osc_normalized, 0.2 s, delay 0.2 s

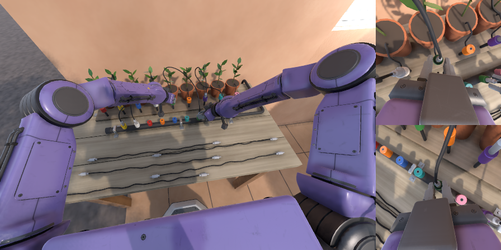R 583 -154 73, 48 43 -76, 67 -75 0, 21. L 696 -1 106, 57 -30 -77, -47 -88 0, 29. Base. Camera 122 -11 657, 57 -9 -82, -15 -99 0

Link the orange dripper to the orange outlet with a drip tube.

[0.002, -0.003, 0.002, 0.000, 0.000, 0.000, 0.36, -0.004, 0.003, 0.006, 0.000, 0.000, 0.000, 0.36, 0.000, 0.000, 0.000]
